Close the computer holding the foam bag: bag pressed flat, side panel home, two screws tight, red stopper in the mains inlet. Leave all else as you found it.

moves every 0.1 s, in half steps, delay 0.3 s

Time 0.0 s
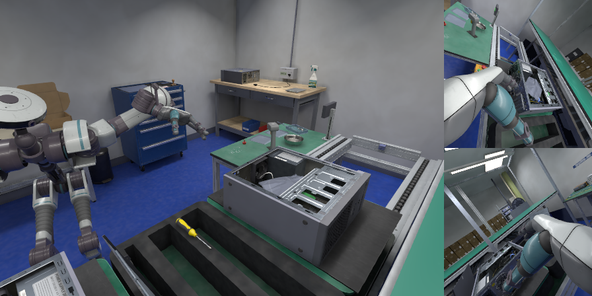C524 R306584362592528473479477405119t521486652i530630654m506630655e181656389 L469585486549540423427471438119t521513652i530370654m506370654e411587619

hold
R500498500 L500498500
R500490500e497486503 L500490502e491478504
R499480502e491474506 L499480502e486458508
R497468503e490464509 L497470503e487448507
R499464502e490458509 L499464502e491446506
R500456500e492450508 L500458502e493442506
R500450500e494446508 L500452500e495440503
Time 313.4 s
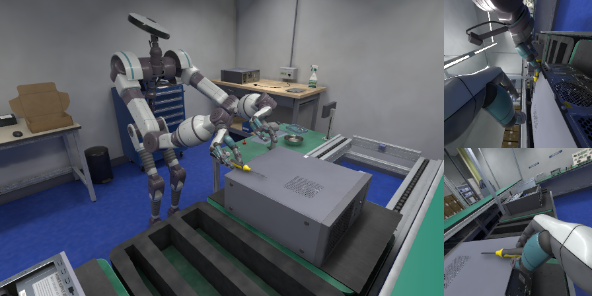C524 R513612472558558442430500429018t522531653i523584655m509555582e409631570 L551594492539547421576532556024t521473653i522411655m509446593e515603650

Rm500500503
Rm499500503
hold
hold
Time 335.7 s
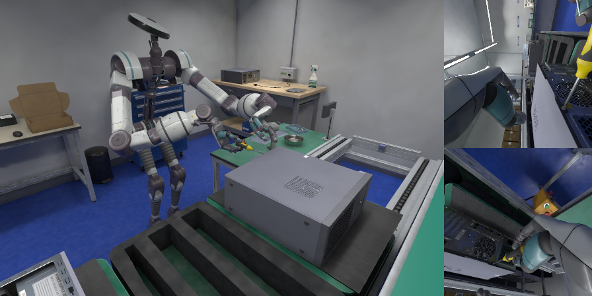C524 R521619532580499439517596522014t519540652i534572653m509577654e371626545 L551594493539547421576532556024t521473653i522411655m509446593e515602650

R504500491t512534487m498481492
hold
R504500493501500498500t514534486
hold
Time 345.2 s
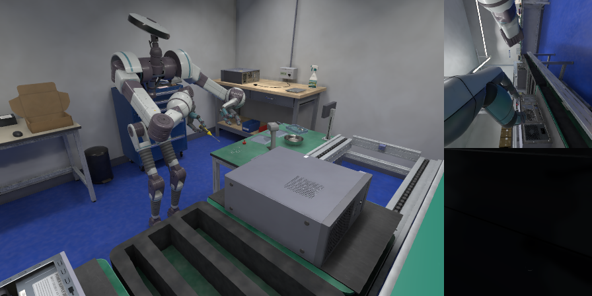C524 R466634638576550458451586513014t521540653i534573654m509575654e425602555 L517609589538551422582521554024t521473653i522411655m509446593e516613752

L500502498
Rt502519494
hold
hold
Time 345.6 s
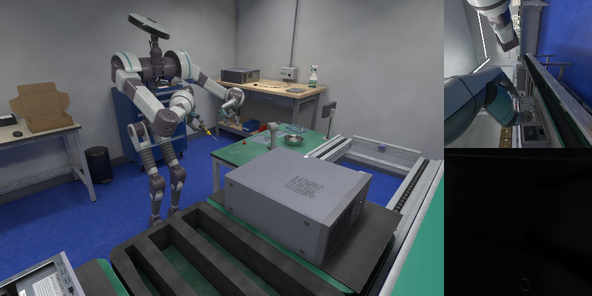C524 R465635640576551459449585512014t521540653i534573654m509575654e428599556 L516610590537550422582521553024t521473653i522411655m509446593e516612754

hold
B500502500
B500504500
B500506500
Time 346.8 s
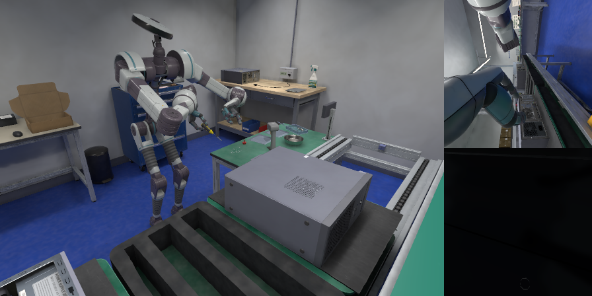C524 R470634646576551459449585512014t522540653i534573654m509575654e433599561 L521610596537551422582521553024t521473653i522411655m509446593e521612759

B499521501
B499523501
B500524500
B500526500
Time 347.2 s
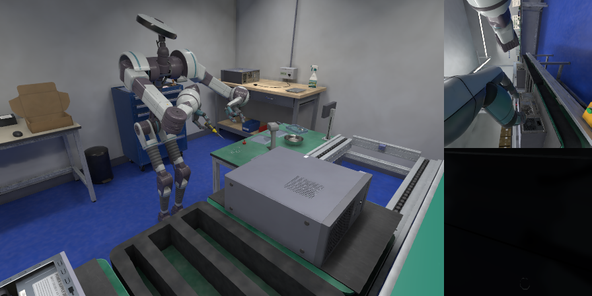C524 R476634652576551459449585512014t522540653i534573654m509575654e438599567 L526610602537551422582521553024t521473653i522411655m509446593e526612766

B499527500
B499528500
B499529500
B499531500
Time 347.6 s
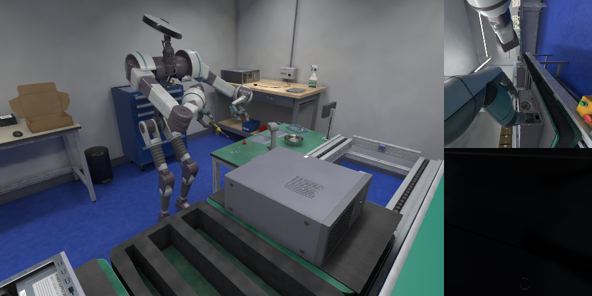C524 R484635659576551459449585512014t522540653i534573654m509575654e446599575 L534610610537551422582521553024t521473653i522411655m509446593e533612773

B499533500
B499534500
Rt502519494i497488495 B498534501
B498535501
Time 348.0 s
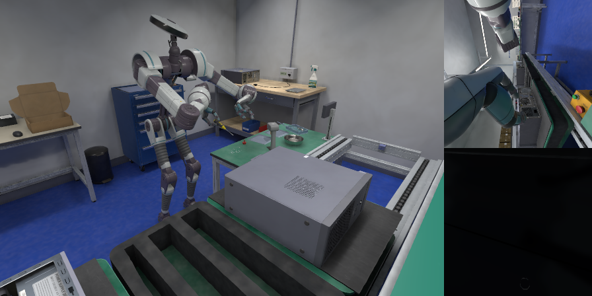C524 R492634669576551459449585512014t522540653i534573654m509575654e455599584 L542610619537551422582521553024t521473653i522411655m509446593e542612783

B499536500
B499537500
B499538500
B499539501
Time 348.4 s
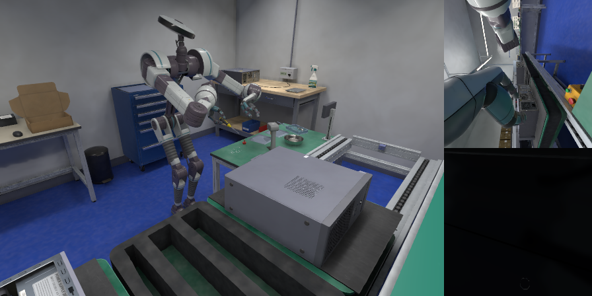C524 R502634680576551459449585512014t522540653i534573654m509575654e465599596 L552610631537550422582521553024t521473653i522411655m509446593e552612794

B498540500
B498540500
B498541500
B499541501
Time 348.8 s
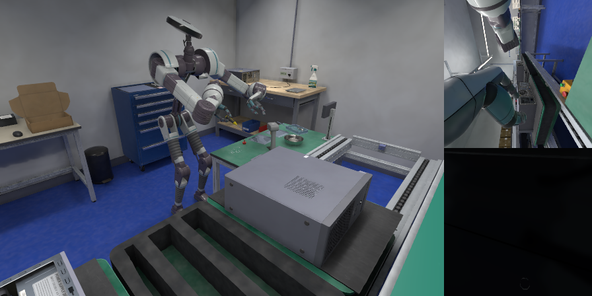C524 R514635692576551459449585512014t522540653i534573654m509575654e476599608 L564610643537551422582521553024t521473653i522411655m509446593e563612807

B499542501
B499542500
B498542500
B498542500
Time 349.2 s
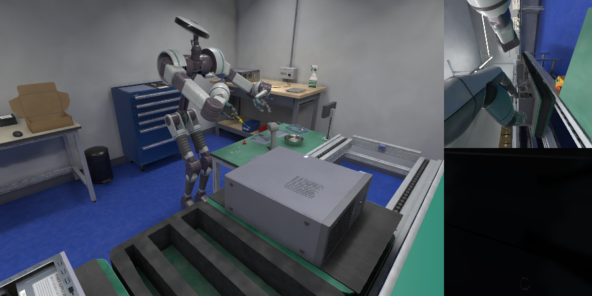C524 R525635706576551459449585512014t522540653i534573654m509575654e488599621 L576610656538551422582521553024t521473653i522411655m509446593e575612820

B498542501
B499542501
B499542500
B499543500
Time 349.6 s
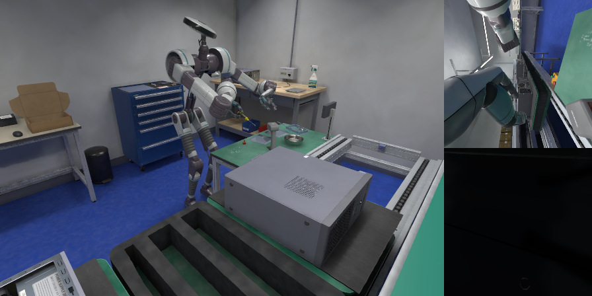C524 R537634719576551459449585512014t522540653i534573654m509575654e500599634 L588610670538551422582521553024t521473653i522411655m509446593e587612833

B498542500
B498542501
B499541500
B499541500
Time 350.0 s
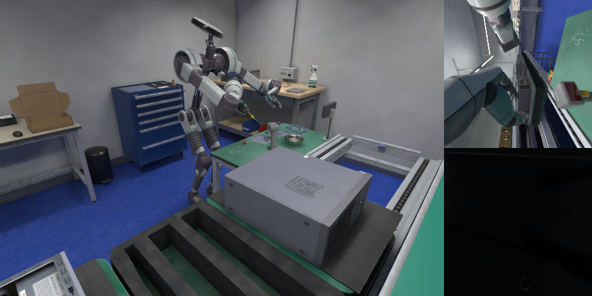C524 R549635732576551459449585512014t522540653i534573654m509575654e512599647 L600610683538551422582521554024t521473653i522411655m509446593e599612846

B499540500
B498539501
B498539501
B499538500
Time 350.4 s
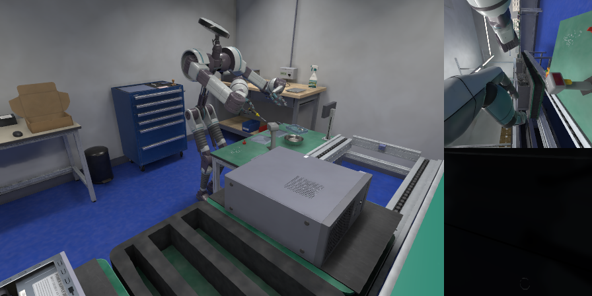C524 R561635745576551460449585512014t522540653i534573654m509575654e524599660 L612610696538551422582521554024t521473653i522411655m509446593e610612859

B499538500
B499537500
B499536500
B499534500
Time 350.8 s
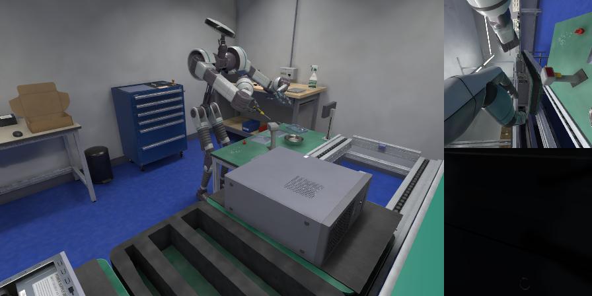C524 R573635759576551460449585512014t522540653i534573654m509575654e535599672 L624610710538551422582521554024t521473653i522411655m509446593e621612871

B498533501
B498532501
B499531500
B499530500
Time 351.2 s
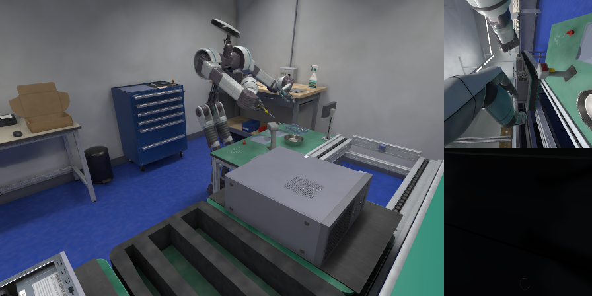C524 R582635768576551460449585512014t522540653i534573654m509575654e545599683 L633610719538551422582521554024t521473653i522411655m509446593e631612882

B499529500
B499527500
B499525500
B499524500
